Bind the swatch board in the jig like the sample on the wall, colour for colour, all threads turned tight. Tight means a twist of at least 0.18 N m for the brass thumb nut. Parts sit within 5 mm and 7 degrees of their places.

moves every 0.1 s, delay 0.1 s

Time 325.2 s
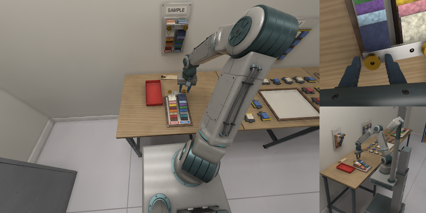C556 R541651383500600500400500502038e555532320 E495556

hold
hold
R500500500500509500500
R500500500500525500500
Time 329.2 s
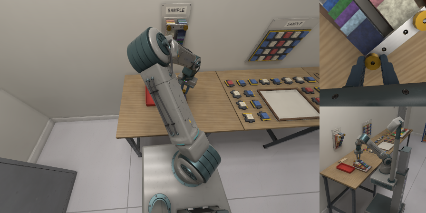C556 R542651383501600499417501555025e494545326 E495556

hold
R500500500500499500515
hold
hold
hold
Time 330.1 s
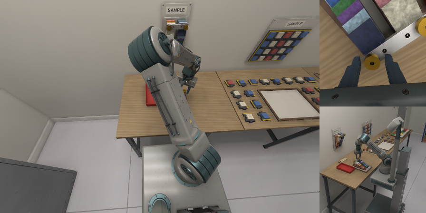C556 R542651383500600499406501534040e497542326 E495556

R500500500500443500500
R500499500500441500500
R500499500500441500500
R500500500500441500500
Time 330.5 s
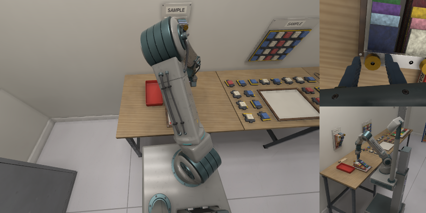C556 R542651383501600499411500454040e507537324 E495556

R500500500501441500500
R500500500501442500500
R500499500500442500500
R500500500499441500500
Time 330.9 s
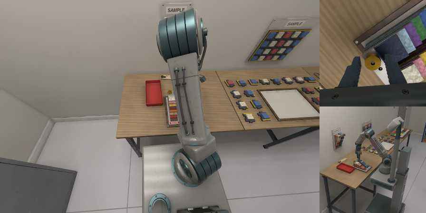C556 R542651383501600500466500406040e514534323 E495556

R500500500500441500500
R500500500500441500500
R500499500500441500500
R500499500500441500500
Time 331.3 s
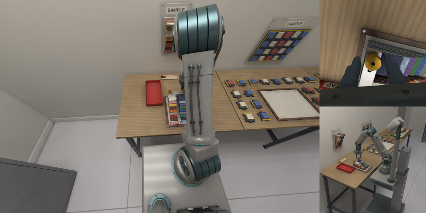C556 R542651383501600500548500412040e522531322 E495556

R500500500500441500500
R500500500500442500500
R500500500500442500500
R500500500500441500500
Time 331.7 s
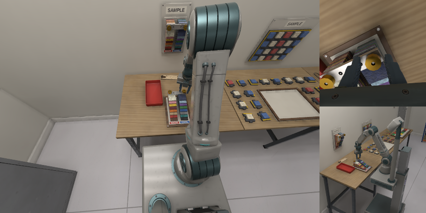C556 R541651383500600500599500489040e531530321 E495556

R500500500500441500500
R500500500500441500500
R500500499500441500500
R500500499500441500500
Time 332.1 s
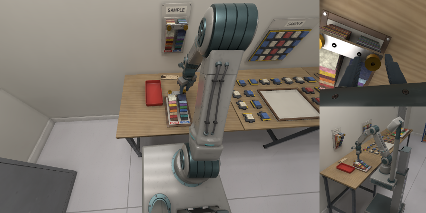C556 R541651383500600500580500560040e537530321 E495556

R500500500500441500500
R500500500500442500500
R500500500500442500500
R501500500500441500500e512501499
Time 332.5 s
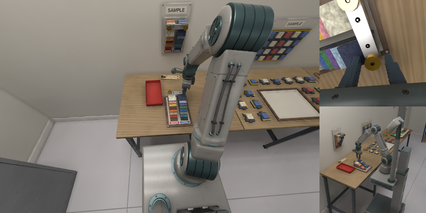C556 R541651383500600500497500600040e545530320 E495556

R501499500501441500500
R500499500501441500500
R500500500500441500500
R500500500500441500500
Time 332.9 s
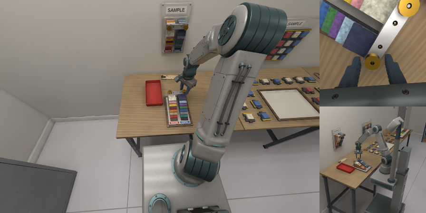C556 R541650383500600500430500571040e549530320 E495556

R500500500500448500500
R500500499500459500500e518504500
R500500500500474500460e517504501
R500500501500488500500
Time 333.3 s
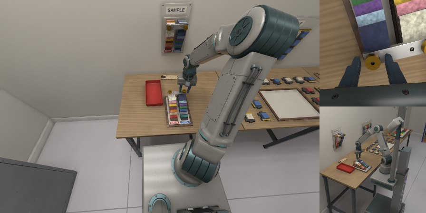C556 R541651383500600500400500505040e556532320 E495556

hold
hold
R500500500500510500500
R500500500500525500500
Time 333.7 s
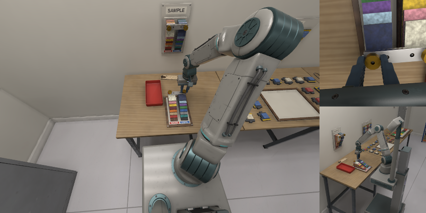C556 R541651383500600500400500495025e558533320 E495556

R500500500500540500500
R500500500500551500500
R500500500500557500500
R500500500500559500500
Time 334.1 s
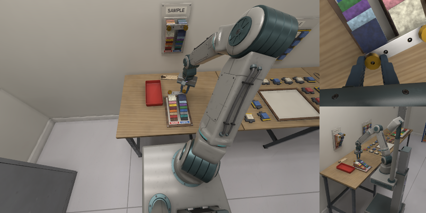C556 R541651383500600500410500544025e554531320 E495556

R499500500500559500500
R499500500500559500500
R499500500500559500500
R500500500500559500500
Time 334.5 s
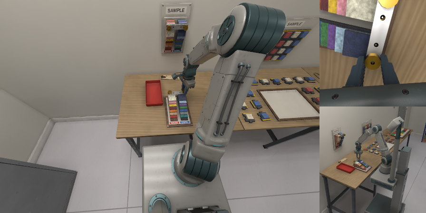C556 R541651383500600500475500597025e547530320 E495556

R500500500500559500500
R500500500500559500500
R500500501500558500500
R500500501500558500500
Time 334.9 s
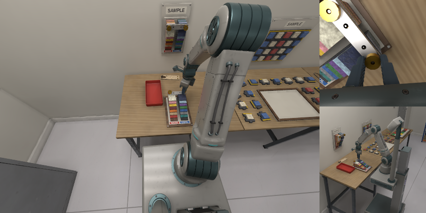C556 R541651383500600500556500583025e540530321 E495556

R500500501500559500500
R500501501500559500500
R500501501500559500500
R500500501500559500500
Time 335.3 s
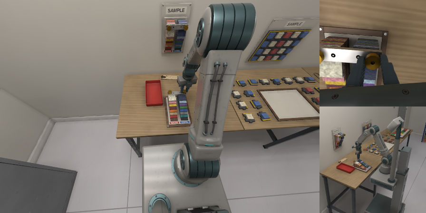C556 R542651383500600500600500502025e532530321 E495556

R500500501500559500500
R500501501500559500500
R500501501500559500500e480503501
R500501500500558500500
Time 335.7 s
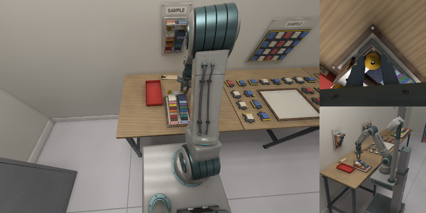C556 R542651383500600499574499433025e527530322 E495556

R500501500500558500500
R500501500500559500500
R500501500500559500500
R500501500500559500500
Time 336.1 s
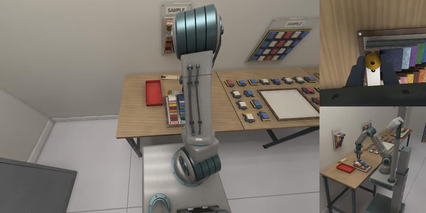C556 R542651383500600499499499400025e520532322 E495556

R500501500500559500500
R500501500500559500500
R500501500500559500500
R500501500499559500500e474512504
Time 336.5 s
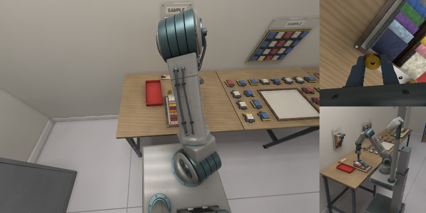C556 R542651383500600500417500444025e509535323 E495556

R500501500499558500500
R500501500499558500500
R500501500500552500500
R500501500500541500500
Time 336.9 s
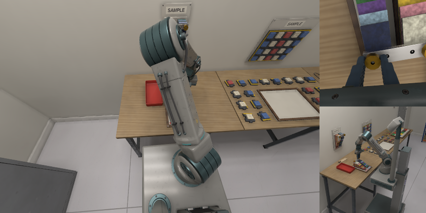C556 R542651383500600499401500514025e501540325 E495556

R500501500500527500500e483512503
hold
R500501500500503500500
hold
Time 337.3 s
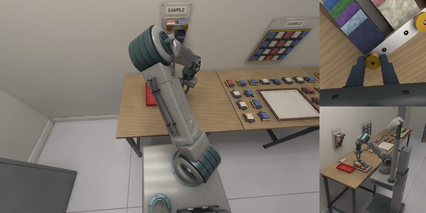C556 R542651383501600500416501554025e495544326 E495556

hold
R500501500500500500515
hold
hold
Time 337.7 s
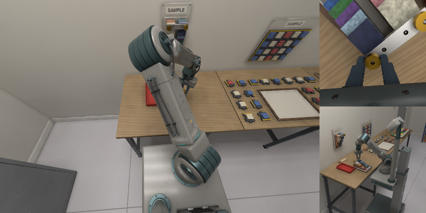C556 R542651383501600500416501554039e495544326 E495556

hold
R500500500500490500500
R500500500500475500500
R500499500500460500500
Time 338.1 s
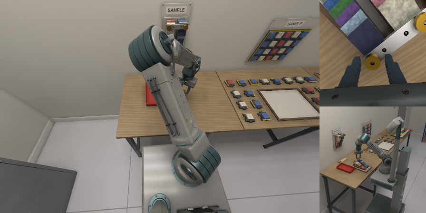C556 R542651383501600500413501550040e496544326 E495556

R500499500500449500500
R500500500500443500500
R500500500500441500500
R500499500500441500500
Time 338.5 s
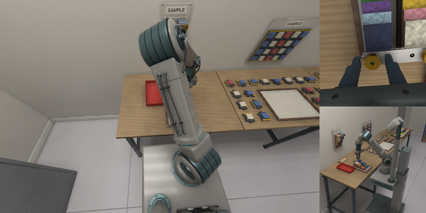C556 R542651383501600499401500484040e503539325 E495556

R500499500500441500500
R500500500500441500500
R501500500500441500500
R500499500500442500500
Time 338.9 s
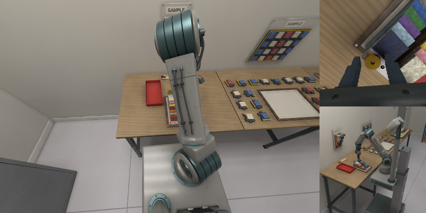C556 R542651383501600499448500415040e513534323 E495556

R500499500500442500500
R500500500500441500500
R501500500500441500500
R500500500500441500500
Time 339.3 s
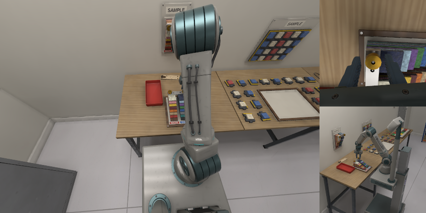C556 R542651383501600500540499408040e523531322 E495556

R500500500500442500500
R500500500500442500500
R500499500500441500500
R500499499500441500500
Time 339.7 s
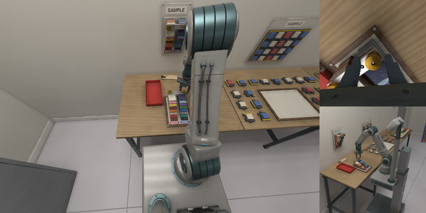C556 R542651383501600500591499459040e529530321 E495556

R500500499500441500500
R500501500500442500500
R500500500500442500500
R500500500500441500500
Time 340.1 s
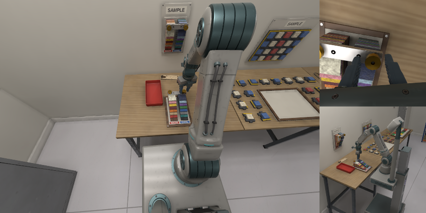C556 R541651383500600500591500542040e536530321 E495556

R500500500500441500500
R500500500500441499500
R500500500500441499500
R500500500500441500500
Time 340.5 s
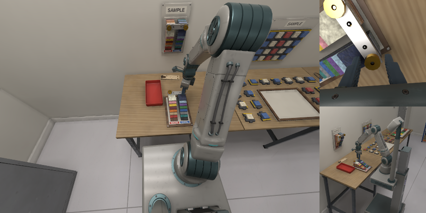C556 R541651383500600500517500599040e544530320 E495556

R500500500500442500500
R500500500500442500500
R500499500500441500500
R501499500500447500500
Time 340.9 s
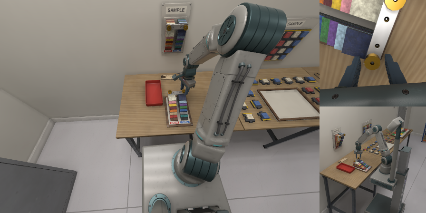C556 R541651383500600500446500584040e549530320 E495556

R501500500500459500500
R499501500500474500460e504501501
R499500500
R500499500500497500500
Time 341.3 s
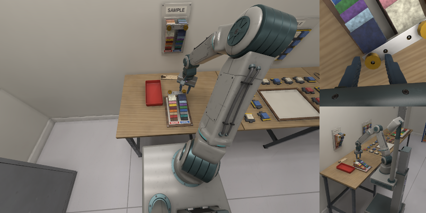C556 R541651383500600500407500538032e554531320 E495556

hold
R500499500500510500500
R500499500500527500500
R500499500500542500500
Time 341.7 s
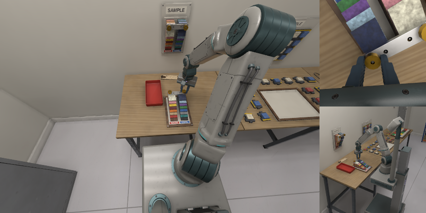C556 R541651383500600500411500545026e552531320 E495556

R499499500500553500500
R499500500500559500500
R499500500500561500500
R499500500500562500500
